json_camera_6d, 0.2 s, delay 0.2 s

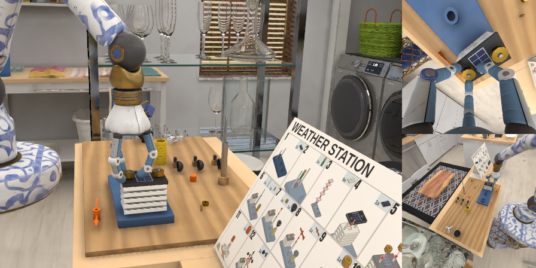R -154 81 952, -3 96 27, 61 23 -76, 34, tips 0 -25 147, 22 13 147, -22 13 147. Base. Camera 1336, 3 -96 -27
{"arm": {"position": [-0.154, 0.081, 0.952], "rotation": [0.791, -0.138, 0.596, 0.611, 0.233, -0.757], "gripper": 0.034, "thumb": [0.000, -0.025, 0.147], "index": [0.022, 0.013, 0.147], "middle": [-0.022, 0.013, 0.147]}, "base": [0.000, 0.000, 0.000]}

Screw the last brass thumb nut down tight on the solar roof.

{"arm": {"position": [-0.155, 0.080, 0.951], "rotation": [-0.013, -0.271, 0.963, 0.999, 0.029, 0.022], "gripper": 0.034, "thumb": [0.000, -0.025, 0.147], "index": [0.022, 0.012, 0.147], "middle": [-0.022, 0.012, 0.147]}, "base": [0.000, 0.000, 0.000]}
